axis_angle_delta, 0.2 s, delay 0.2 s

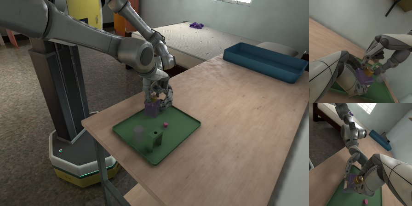R 534 -189 89, 1 1 -100, 36 93 1, 19, tips 15 26 134, 16 75 135, 7 47 80, -11 43 71. L 538 -178 50, -12 -92 -37, -99 12 0, 47, tips 13 -16 134, 25 -80 135, 6 -79 135, -11 -78 131. Camera 702 -732 478, -23 77 -59, 94 34 8

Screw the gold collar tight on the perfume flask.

right position: 0.0 0.0 0.2; rotation: -0.01 0.01 1.00 34.6; gripper: 1.9; thumb: -0.1 0.0 0.0; index: 0.0 0.0 0.0; middle: 0.0 0.0 0.0; ring: 0.0 0.0 0.0
left position: 0.0 0.0 0.0; gripper: 3.2; thumb: -0.1 -3.6 -0.9; index: -0.1 2.0 -0.5; middle: 0.0 1.0 -0.3; ring: 0.0 0.5 -0.1
